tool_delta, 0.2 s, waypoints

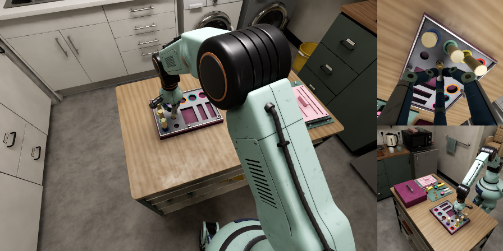R -68 622 458, 0 100 0, -31 0 95, 9, tips 0 -13 146, 11 6 146, -10 6 146. Base. Head 7 59. Camera 701, 0 85 52, 100 0 0

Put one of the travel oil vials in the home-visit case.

R500500504500500500491t500511495i486494493m514492492 B500500500
